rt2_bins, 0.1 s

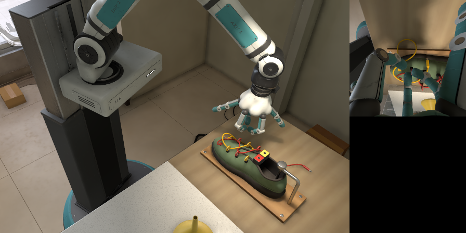R 552 133 108, -7 -7 -99, 34 -94 4, 16, tips 0 -16 133, 113 -37 129, 9 13 133, -9 13 133, -113 -37 129. Base. Camera 730 -590 825, -39 61 -69, 84 54 0

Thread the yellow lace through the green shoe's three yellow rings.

0 132 128 128 127 133 147 229 128 128 128 128 128 128 128 128 128 128 128 128 128 128 128 128 128 128
